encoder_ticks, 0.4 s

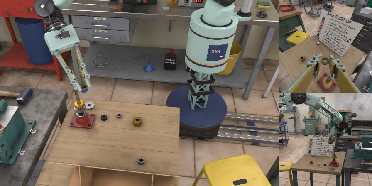R joints 71 55 69 -133 -71 -113, 563 -818 273, 63 30 -72, 37 -93 -7, 27. Torso joints 179. Base. Camera 1429 -724 994, -73 13 -68, 17 99 0
2853,2677,2828,538,1245,760,27,179,0,0,2048

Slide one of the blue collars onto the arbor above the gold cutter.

2859,2726,2683,460,1107,695,0,179,0,0,2048
